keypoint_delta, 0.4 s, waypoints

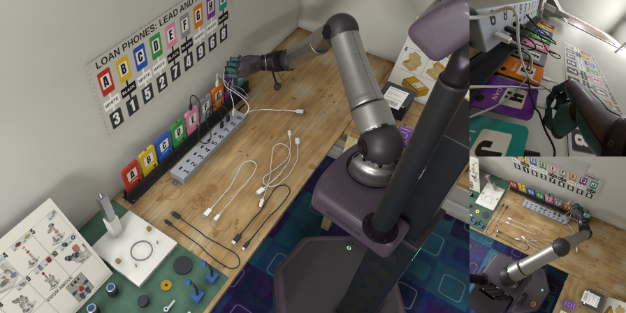R -32 992 1282, -82 25 52, -56 -18 -81, 0, tips 17 41 105, 21 51 108, 6 44 71, -10 40 63, -21 40 57. Base. Camera 1168, 0 76 65, 100 0 0

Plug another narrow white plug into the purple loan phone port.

R501501500503501504498500497t502505497i500493496m500500495r500500496l500500497 B500500500
